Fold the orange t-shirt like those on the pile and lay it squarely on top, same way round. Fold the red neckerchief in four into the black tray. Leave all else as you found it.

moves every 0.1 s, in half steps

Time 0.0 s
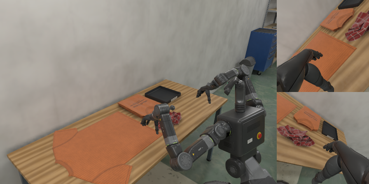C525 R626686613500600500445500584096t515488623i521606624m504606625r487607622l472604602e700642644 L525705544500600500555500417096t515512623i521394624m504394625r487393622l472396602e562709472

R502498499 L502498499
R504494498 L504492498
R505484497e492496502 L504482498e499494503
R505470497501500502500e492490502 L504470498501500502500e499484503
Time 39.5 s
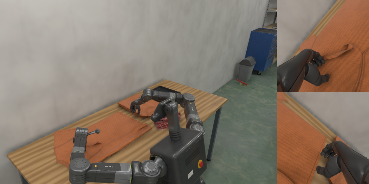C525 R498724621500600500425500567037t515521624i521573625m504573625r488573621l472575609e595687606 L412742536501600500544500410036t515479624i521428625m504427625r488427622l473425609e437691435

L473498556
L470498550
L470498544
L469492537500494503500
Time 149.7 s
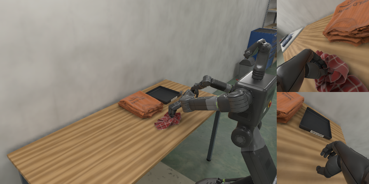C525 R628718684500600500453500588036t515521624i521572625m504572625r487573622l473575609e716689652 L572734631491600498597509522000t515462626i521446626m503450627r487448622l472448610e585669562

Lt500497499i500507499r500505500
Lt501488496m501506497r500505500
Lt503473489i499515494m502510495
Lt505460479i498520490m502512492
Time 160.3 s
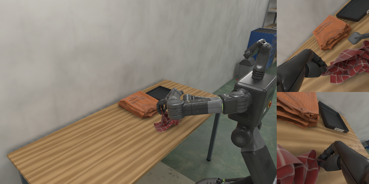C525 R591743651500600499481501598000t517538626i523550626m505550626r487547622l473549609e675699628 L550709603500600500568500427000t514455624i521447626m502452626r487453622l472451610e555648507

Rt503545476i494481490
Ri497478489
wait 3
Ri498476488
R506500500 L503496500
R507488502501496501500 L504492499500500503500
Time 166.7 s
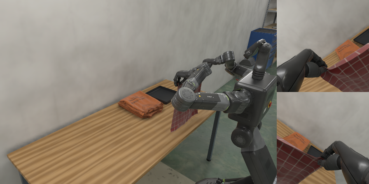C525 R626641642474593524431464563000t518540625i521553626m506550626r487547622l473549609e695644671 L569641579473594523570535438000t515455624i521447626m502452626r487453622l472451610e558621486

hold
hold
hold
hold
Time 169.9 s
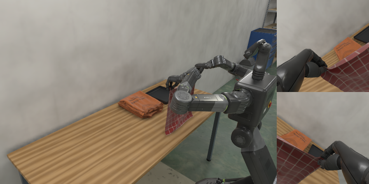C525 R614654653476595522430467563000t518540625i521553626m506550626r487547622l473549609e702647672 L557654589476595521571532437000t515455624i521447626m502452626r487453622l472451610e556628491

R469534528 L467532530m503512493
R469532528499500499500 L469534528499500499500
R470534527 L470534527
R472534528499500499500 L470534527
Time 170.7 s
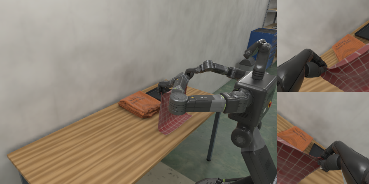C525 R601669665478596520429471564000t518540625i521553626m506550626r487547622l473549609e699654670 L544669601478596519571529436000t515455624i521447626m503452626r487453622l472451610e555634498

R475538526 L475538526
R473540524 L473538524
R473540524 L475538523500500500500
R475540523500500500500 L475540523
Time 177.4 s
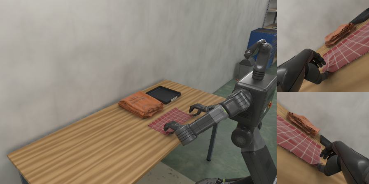C525 R619739648460584537437445556023t515528625i521565626m504566625r488566622l472568609e724691649 L562739584460584536562554444023t515472624i521435625m504434625r488434622l472432609e568677489

R519492485497500497500 L516490482499500499500
R520486487496500496500 L516484482496500496500
R520480487495500494500 L516482482495500494500
R519476488495500494500 L514478482495500494500e492480488
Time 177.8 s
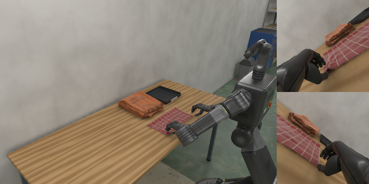C525 R624736645462586535436448557023t515528625i521565625m504566625r488566622l472568609e727690650 L565737581461586534564552443023t515472624i521435625m504434625r488434622l472432609e568675485

R513464494492500491500 L508464488492500491500e488470489
R507452499489500488500 L502450493489500488500e483462491
R503442500487500485500e490468528 L500442497487500485500
R503446500487500485500e487470528 L502446496487500485500
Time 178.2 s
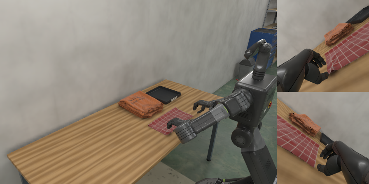C525 R626728644468591529433457560023t515528625i521565625m504566625r488566622l472568609e727686653 L567728578468590529567543440023t515472624i521435625m504434625r488434622l472432609e565668483

R503462500 L501462499
R501486499496500496500 L501486499496500496500
hold
L500498500500500500500
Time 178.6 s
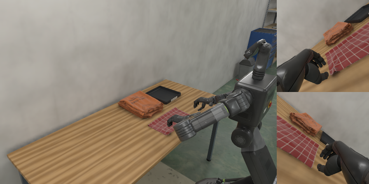C525 R626723644473593525431463562023t515528625i521565625m504566625r488566622l472568609e726683656 L567724578472593525569537438023t515472624i521435625m504434625r488434622l472432609e564665483

hold
B501501497
B503503489
B506506477
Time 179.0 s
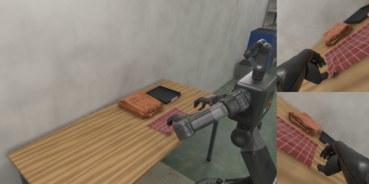C525 R627723645473593525432463563023t515528625i521565625m504566625r488566622l472568609e727683655 L567724580473593526568538437023t515472624i521435625m504434625r488434622l472432609e562665484

B510510465
B513513454
L496502501 B516516444
B519518434
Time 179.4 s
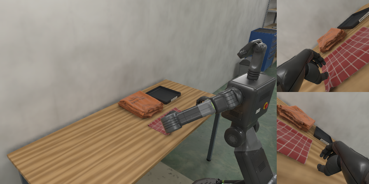C525 R634723650477593529442463572023t515528625i521565625m504566625r488566622l472568609e733683647 L564724595477593529558538428023t515472624i521435625m504434625r488434622l472432609e548665499

B521519428
B522520424
B522521421
B523522420
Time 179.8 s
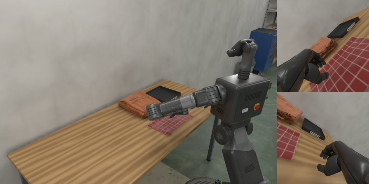C525 R645724657484593533460463584023t515528625i521565625m504566625r488566622l472568609e741683632 L565724619484593534540537417023t515472624i521435625m504434625r488434622l472432609e528665528

B523521422
B522520426
B520519430
B518517436
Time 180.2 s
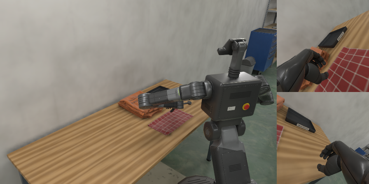C525 R657724662492593536478463590023t515528625i521565625m504566625r488566622l472568609e745683616 L571724641492593536522537410023t515472624i521435625m504434625r488434622l472432609e515665561

B515515446
B512512457
B509509468
B505505480
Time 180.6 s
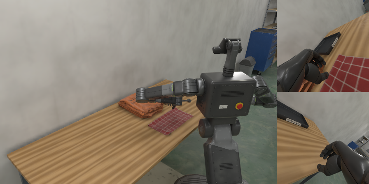C525 R664724663496593537489463592023t515528625i521565625m504566625r488566622l472568609e746683606 L576724653496593537511537408023t515472624i521435625m504434625r488434622l472432609e511665582

B502502492
hold
hold
hold
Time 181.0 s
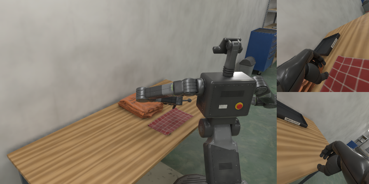C525 R665724663496593537490463592023t515528625i521565625m504566625r488566622l472568609e747683605 L577724653496593537510537408023t515472624i521435625m504434625r488434622l472432609e510665585

hold
hold
Le501510492
Le502524478
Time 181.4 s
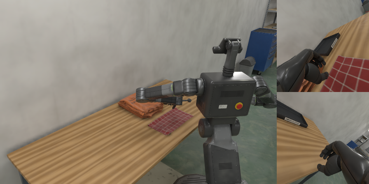C525 R664724663496593537490463592023t515528625i521565625m504566625r488566622l472568609e747683605 L576724653496593537510537408023t515472624i521435625m504434625r488434622l472432609e510665584

Le503534468
Le506536464
Le508538465
Le510538465
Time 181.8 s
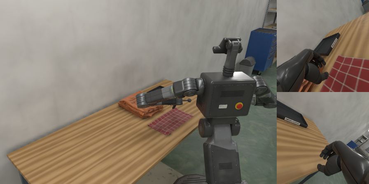C525 R664724663496593537490463592023t515528625i521565625m504566625r488566622l472568609e747683605 L576724653496593537510537408023t515472624i521435625m504434625r488434622l472432609e511672577

Le512540465
L502498500e514540463
Le516540463
Le518540464
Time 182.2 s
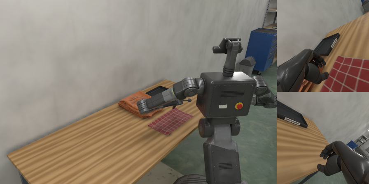C525 R664724663496593537490463592023t515528625i521565625m504566625r488566622l472568609e747683605 L577724653496593537510537408023t515472624i521435625m504434625r488434622l472432609e514680570

Rt500498500i500503500m500502500r500502500l500503500 Lt500502500i500497500m500497500r500498500l500497500e520540464
R488498497498502500500t500492500i500508500m500508500r500508500l500508500 L503498506498506500500t500508500i500492500m500492500r500492500l500492500e515528475
R474498495496506502500t500492500i500509500m500508500r500508500l500509500 L509498513496512502500t500509500i500492500m500492500r500492500l500491500e507510495
R457498491494510503500i500506500r500506500 L514498522494522501500m500494500e496492516
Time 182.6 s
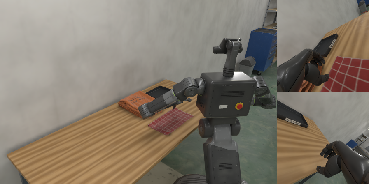C525 R661723662496594535492465593037t515521625i521573625m504573625r488573622l472576609e744685606 L578724655498594535505535407037t515479624i521427625m504427625r488427622l472424609e517686566

R445500490492512503500 L519500526490530501500t500503500
R435500487490512503500m500501500 L521500530488534501500
R435498487487514505500 L521498530488536501500
R437498485487516505500e419534522 L519498530488536501500
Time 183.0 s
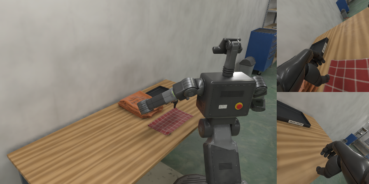C525 R649724659496596528502472596040t515520625i521574625m504574625r488575622l472577609e730694611 L582724660504596527482528406041t515481624i521426625m504426625r488426622l472423609e515681572

R439498483487516505500e419528520 L517498528486536501500
R441498484489514505500e422526516 L515496528486536501500
R443500486489514505500e423524510 L513498528488538501500
R447500486489514505500e425522508 L513498526488538499500
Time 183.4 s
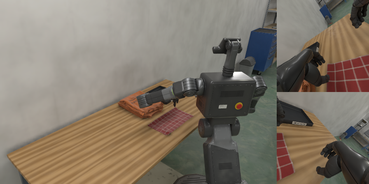C525 R636724656496598521513480597040t515520625i521574625m504574625r488575622l472577609e714699614 L585724666509598516458519411041t515481624i521426625m504426625r488426622l472423609e514674581

R447498484487516505500e425516504 L511496525488536499500
R451500485487516505500e429514503 L510498523486536501500
R451498485489514505500 L510498523488536501500
R455500485489514505500 L508500521488536501500
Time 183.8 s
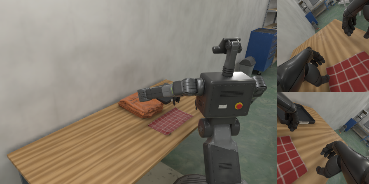C525 R626724653495599514524488596040t515520625i521574625m504574625r488575622l472577609e700702614 L587725670512599505437511423041t515481624i521426625m504426625r488426622l472423609e515667591

R455502485489516505500 L506500519488536503500
R461516486487522507500 L502514520487536505500
R465532484487526509500 L500530520487534507500
R473538487489524507500 L498536516489528507500
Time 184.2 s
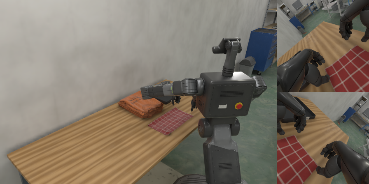C525 R618729649492599506539498592040t515520625i521574625m504574625r488575622l472577609e687705611 L586729674508599493420503440041t515481624i521426625m504426625r488426622l472423609e520667600

R481532492493520505500 L499530512493520505500
R490518495 L499518506496510504500
R498506496500504502500
hold
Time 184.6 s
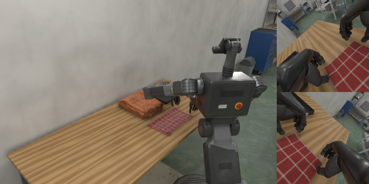C525 R616732649490599504545501589040t515520625i521574625m504574625r488575622l472577609e683706608 L586732676506599490416499445041t515481624i521426625m504426625r488426622l472423609e524669604

hold
hold
R501506506500498500500t500502500r500497500l500497500 L506506501502504500500t500498500r500503500l500503500
R503514512500496500500t501508499i500497500m500499500 L512516503502506500500t501492499i500503500m500502500
R504520515502494500500t500502500i500498500m500498500l500498500 L516520504500506500500t500497500i500501500
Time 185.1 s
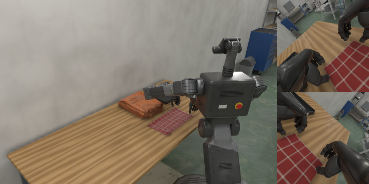C525 R616734650490599504544501590037t515522624i521574625m504574625r488572622l472575609e684706608 L587734676506599491415500447038t515479624i521427625m504426625r488428622l472425609e525670604

R504520515502492502500t501505499i500497500l500499500 L513518505500506500500t500494499i500503500
R504520515500492500500t500498500i500499500m500498500 L513518505502506500500t501487497i500507499m500504499
R503518512500494500500e511496509 L514518503502506500500t500498500i500501500m500501500
R501516508 L510516501t500505501
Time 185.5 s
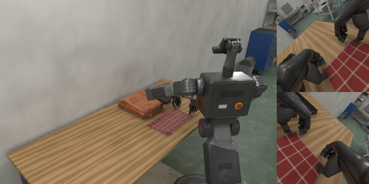C525 R616738653490599504540500592033t515524624i521571625m504572625r488572622l472574609e686706609 L589738677505599491413500451023t516469622i521432625m504429625r488428622l472426609e529672606

R502514502 L506514499
R502512500 L500514498
R502512498 L502512498
hold
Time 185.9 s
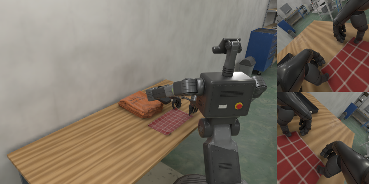C525 R616741654490599504539500592034t515523624i521571625m504572625r488572622l472574609e687706608 L589742677505599491413500451034t515477624i521429625m504429625r488428622l472426609e530674606

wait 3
L500498498
hold
R502498496
hold
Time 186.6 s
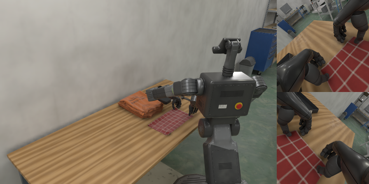C525 R616742653490599504539500592034t515523624i521571625m504572625r488572622l472574609e687706608 L589742677505599491413500451034t515477624i521429625m504428625r488428622l472426609e530674606

hold
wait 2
R502500500 L502500498
R502502500 L502502498
R500504498 L502504498
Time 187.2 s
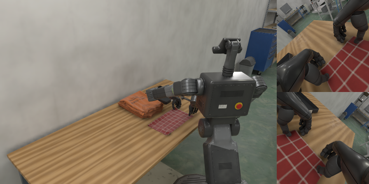C525 R616742654490599504539500592034t515523624i521571625m504572625r488572622l472574609e687707608 L589742677505599491413500451034t515477624i521429625m504429625r488428622l472426609e530674606

R500504498 L502504498
R500504498 L502504498
R502504500
R502504500
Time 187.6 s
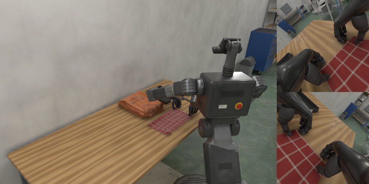C525 R616743654490599504539500592034t515523624i521571625m504571625r488572622l472574609e687707608 L589743677505599491413500451034t515477624i521429625m504429625r488428622l472426609e531675607

R502504500 L502504496
hold
R502504498
Rm500500501
hold
Rt500500501
Lt500501501
Rm500501501
R500506498t500505500i500495500m500495500r500495500l500495500 Lt500495500i500504500m500504500r500506500l500506500
R500506496t500506500 L498504496t500494500m500505500
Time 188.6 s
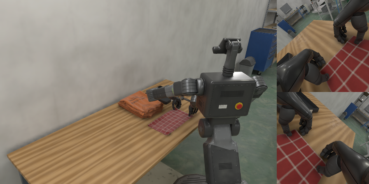C525 R616743654490599504539500592030t514524625i521569625m504569625r488569622l472571609e687707608 L590743677505599491413500451031t515477625i521431625m504430625r488431622l472429609e531675606

R499504494t500507500i500495500r500494500l500495500 L496504496m500505500r500506500l500505500
R501504494t501507500i500495500m500495500r500494500l500495500 L496504496t500494499i500504500m500505500r500506500l500505500
R501504494t501506499i500495500m500495500r500494500l500495500 L498504496t500494499i500504500m500505500r500506500l500505500
Rt501507499i500495500m500495500r500494500l500495500 L498504496t500495500m500505500r500506500l500505500
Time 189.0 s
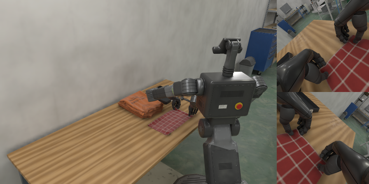C525 R615743652489599504539500592018t515530625i521563625m504563625r488562622l472565609e686707607 L588743677505599491413500451020t515471624i521436625m504437625r488439622l472435609e530675606

R502506496i500495500m500495500r500494500l500495500 L498504496i500504500m500505500r500506500l500505500
R500504496i500495500m500495500r500494500l500495500 L497506494t500496500i500504500m500505500r500506500l500505500
R501504494t500504500i500495500m500495500r500494500l500495500 L497506494t500495500i500504500m500505500r500506500l501505500
R501506492t500504500i500494500m500495500r500494500l501495500 L495506493t500495500i500504500m500505500r500506500l501505500
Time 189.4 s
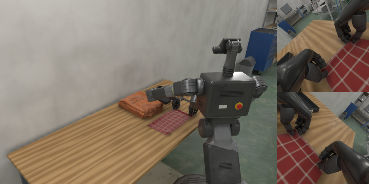C525 R615743652490599505539500592008t515534624i521557626m504557625r488555622l472559609e686707607 L588743676505599491413500451012t515467625i521440625m504441626r488446622l472441609e529675605

R501506492t500504500i500494500m500495500r500494500l501495500 L495506493t500495500i500504500m500505500r500506500l500505500
R501506492t500505500i500493499m500495500r500494499l500495500 L495506493t500494499i500504500m500506499r500506499l500504500
R501506492t499505500i500493499m500495500r500495499l500495500 L493506493t500494499i500505500m500506499l500505500
R499506492t499506500i500493499m500495500l500495500 Lt500494499i500505500m500507499l500505500
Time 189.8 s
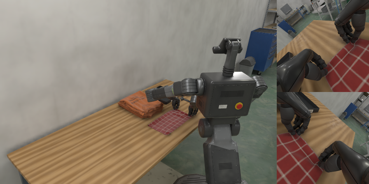C525 R615743651489599505540500592001t516537625i522553626m504554626r487548621l472553609e686707606 L587743676506599491413501451002t516462624i521445626m504445626r487453621l472447609e529675605

R499506492t499507499i500493498m500494499l500495500 L492506495t499495500i500505500r500501500l500505500
Rt499503499i499496499m500493499 Lt499495500i500506499m501506499
Rt500512496i499493498m500496498 Lt499498500i500507499m501502499
Rt502527489i498486494m501493496 Lt499496499i500504499m501503499
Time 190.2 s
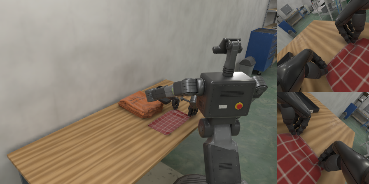C525 R614743651489599505540500592000t516538625i522551626m503552626r487547621l472549609e685707606 L587743676506599492413501451001t516462626i521447626m504445626r487453621l472451609e528675604

R503506494t504539480i497478490m501490494 Lt501481493i499510496m500507497
Rt504541477i496477488m501488493 Lt502467485i498517492m501511495
Rm501489494 Lt504459477i497523489m501514493
Rt505538478i496476488
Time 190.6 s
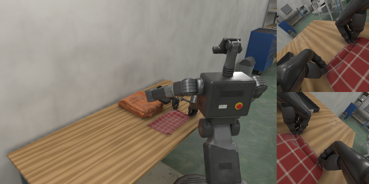C525 R614743650489599505539500592000t516543624i522552626m502548624r487547621l472549609e685708606 L587743676506599492413501451000t516460625i522446626m505446626r487453621l472451609e528675604

hold
Li497524488
Lm500514493
Lt504460477
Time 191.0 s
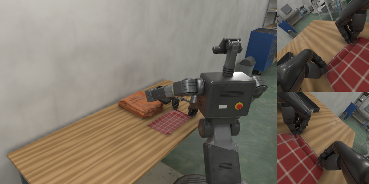C525 R614743650489599505539500592000t516544624i522552626m503548624r487547621l472549609e685708606 L587743676506599491413501451000t516459625i521446626m503447626r487453621l472451609e528675604

hold
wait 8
R504498498 L498502500
R506492501 L500496500
R506488501 L500490500i497525488
